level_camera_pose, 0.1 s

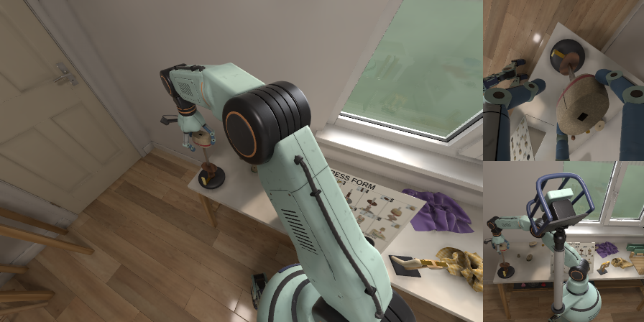R -176 480 471, 1 100 2, 41 -2 91, 84, tips 0 -36 147, 51 27 149, -50 26 149. Base. Camera 790, 0 79 61, 100 0 0
R456620368501600502541498591084t500500500i500500500m500500500 B500500500

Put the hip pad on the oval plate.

R456621368501600502541498591069i491498501m510499500
